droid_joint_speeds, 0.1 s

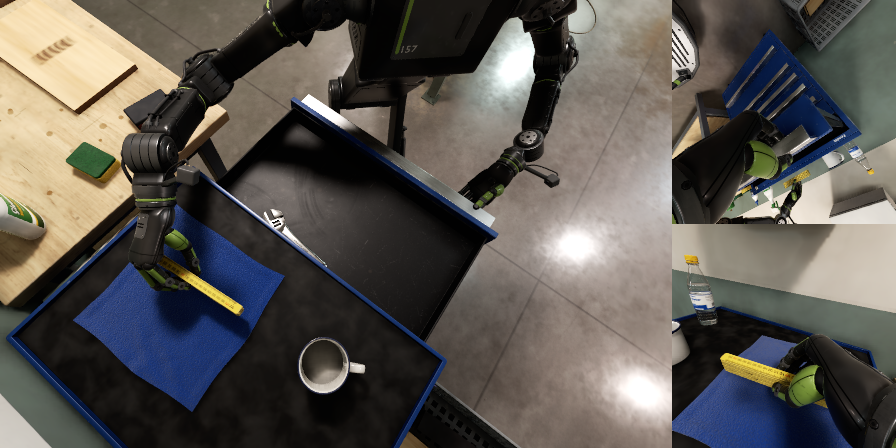R joints -4 53 29 101 56 -56 36, 492 -520 165, 49 33 -81, 78 -58 23, 13, tips 15 31 124, 21 59 126, 4 59 125, -13 57 122, -27 59 109. L joints -17 45 -16 120 89 -26 121, 383 125 62, 55 -77 32, -19 26 95, 3, tips 14 -40 123, 18 -60 125, 3 -56 125, -14 -64 123, -29 -67 109. Torso joints 463. Camera 625 -306 748, -33 11 -94, 14 99 7

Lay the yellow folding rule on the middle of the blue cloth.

[0.36, -0.07, -0.31, -0.29, -0.41, 0.05, 0.36, 1.00, -0.010, -0.002, 0.001, 0.000, 0.000, 0.000, 0.000, 0.000, 0.000, 0.000, 0.000, 0.000, 0.000, 0.000, 0.000, 0.00, 0.00, 0.00, 0.00, 0.00, 0.00, 0.00, 1.00, 0.000, 0.000, 0.000, 0.000, 0.000, 0.000, 0.000, 0.000, 0.000, 0.000, 0.000, 0.000, 0.000, 0.000, 0.000, 0.000]
